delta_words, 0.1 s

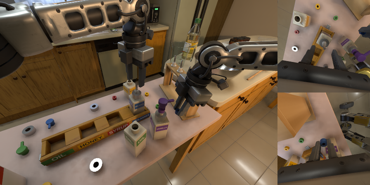R 148 322 285, -20 98 -4, 21 1 -98, 20. L -12 230 345, 0 100 0, 69 0 -73, 50. Base. Camera 424, 0 64 77, 100 0 0

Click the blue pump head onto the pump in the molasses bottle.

R up 56 tipaway 0 close 4 L left 28 up 11 near 4 ccw 6 B500500500
